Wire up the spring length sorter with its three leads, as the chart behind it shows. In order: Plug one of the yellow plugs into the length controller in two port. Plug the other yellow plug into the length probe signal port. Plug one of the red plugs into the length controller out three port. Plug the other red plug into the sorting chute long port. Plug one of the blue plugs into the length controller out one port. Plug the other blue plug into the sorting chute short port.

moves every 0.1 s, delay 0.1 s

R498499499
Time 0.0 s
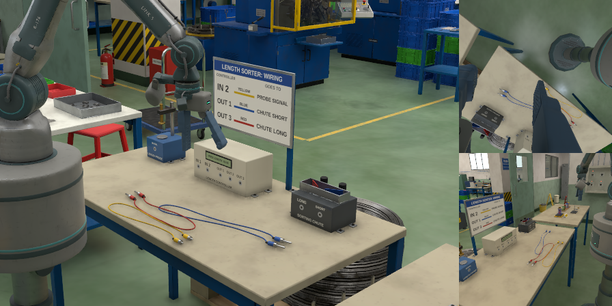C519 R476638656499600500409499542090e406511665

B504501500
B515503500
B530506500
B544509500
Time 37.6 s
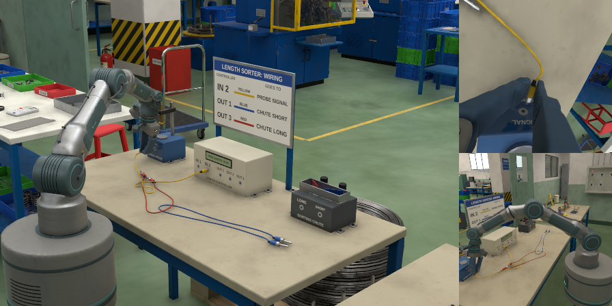C519 R416720894483597519436474572011e401625796

R505499501
R505499501
R504499502
R504498502
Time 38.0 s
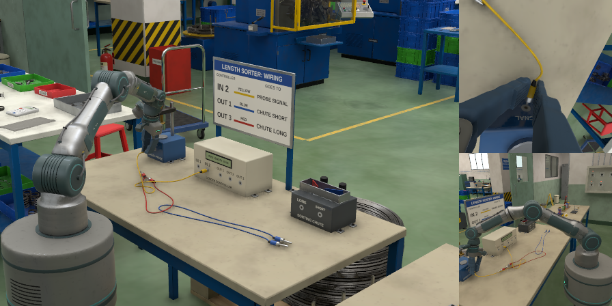C519 R418720895482597518436475573011e402627798

R504499502
R504499502
R505499503
R505499503
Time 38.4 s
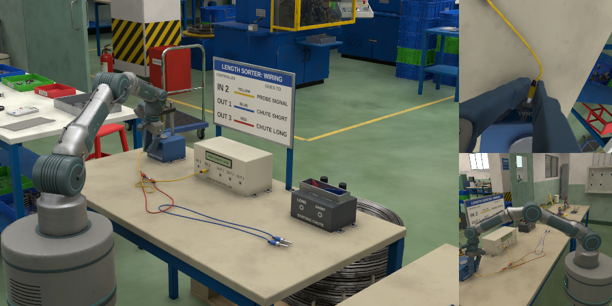C519 R420720896482597518436475573011e403630799

R506500504
R507500505
R507500505
R507500505
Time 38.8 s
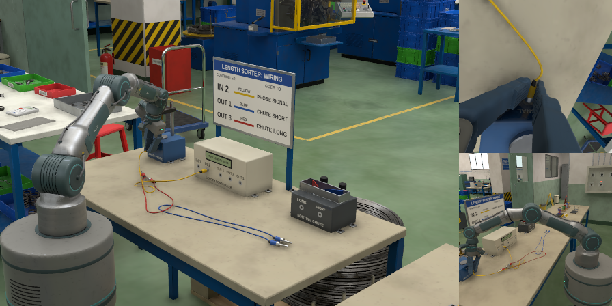C519 R421720897482597518436475573011e404632800

hold
R506500504501500500500
hold
hold
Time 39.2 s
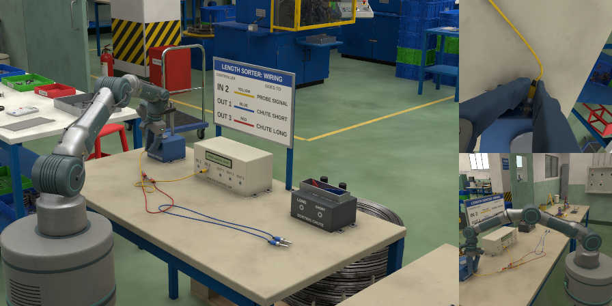C519 R421720897481597517436475573011e404633800

R502500501
R499500498
R498500497
hold
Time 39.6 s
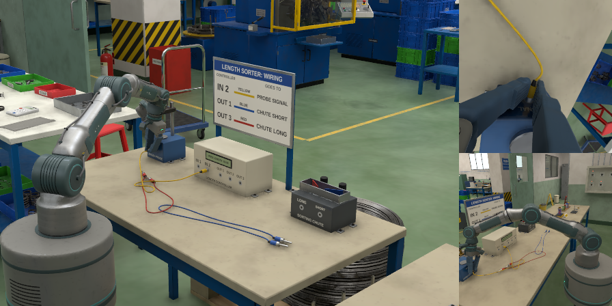C519 R421720897482597518436474573011e404631799

R500500498
R501500499
hold
hold
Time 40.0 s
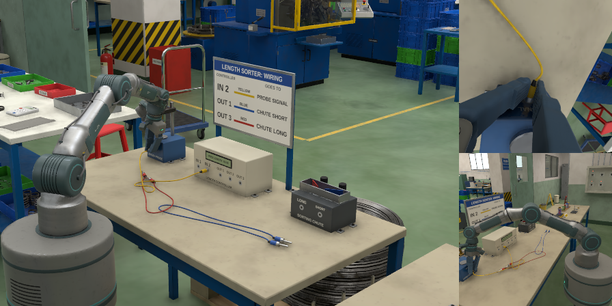C519 R421720897482597518436474573011e404631799

R500500499500500500511
hold
hold
hold
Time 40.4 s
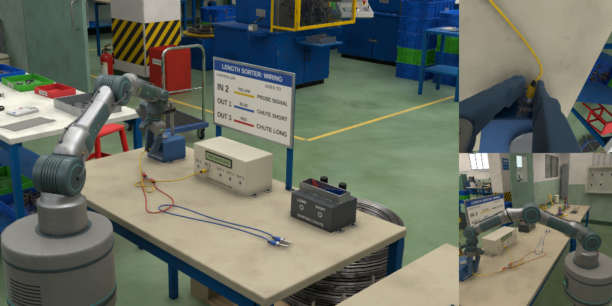C519 R421720897482597518436475572022e403631799

R500498499
R499493499
R497487498
R495478492
R494473485500498500500
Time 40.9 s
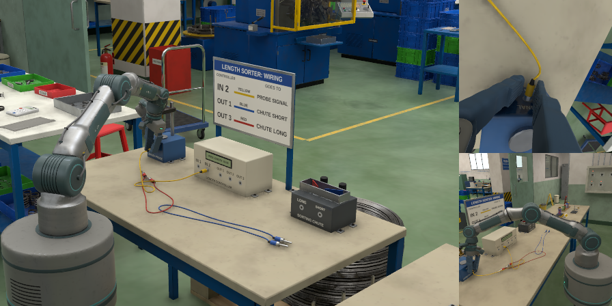C519 R420717897482597518436475573022e403628798

R495474474501487500500
R498481465501475501500
R502490459501469502500
R505497458501467502500
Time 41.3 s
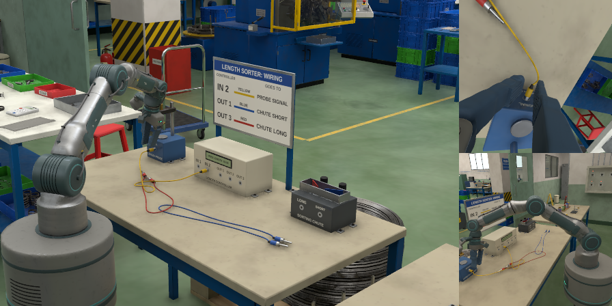C519 R419709886478596515421473556022e403617790

R506502457501466502500
R507504457500466503500
R507505457500466503500
R508505458500466502500
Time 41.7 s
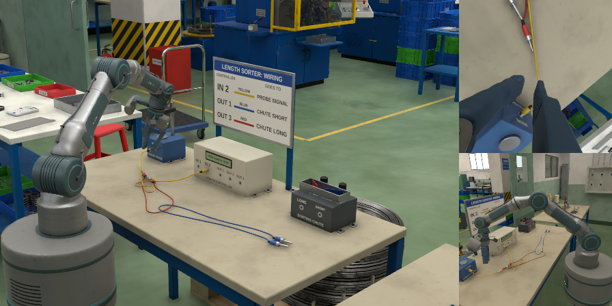C519 R422710869470595504406469513022e406612785

R506504463500471502500
R505504470499477502500
R504502480499484501500
R502501488499490500500
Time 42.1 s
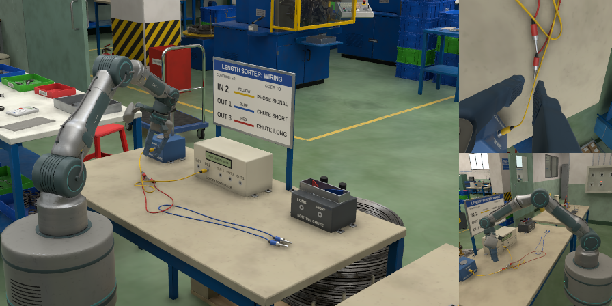C519 R424712855468594493409467476022e408611782

R500500493
R500500497499499500500
R500499499
hold
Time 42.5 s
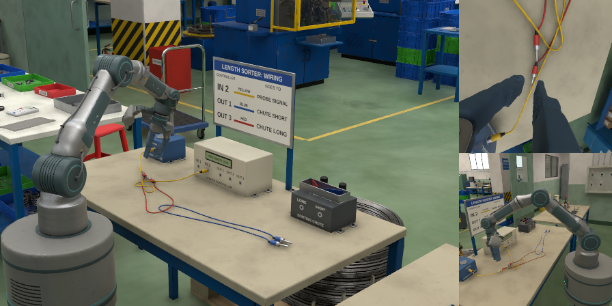C519 R425712853468594490410466471022e408611782

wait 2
R499498499
R498498499
hold
R499499499
hold
